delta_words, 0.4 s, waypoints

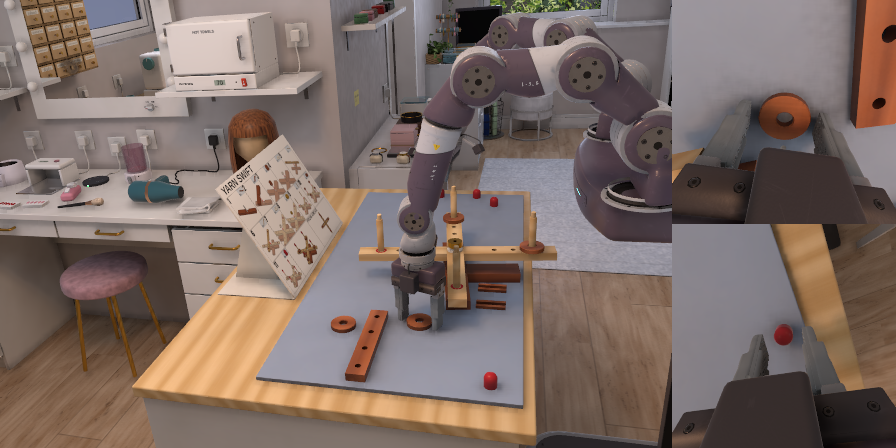R 261 640 1751, -22 97 11, 43 -1 90, 37. L 111 678 1068, 1 100 0, -81 1 58, 66. Base. Camera 703, -3 40 92, 100 8 0

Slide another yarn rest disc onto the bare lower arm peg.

R right 0 L left 1 up 1 tipaway 0 close 25 B500500500
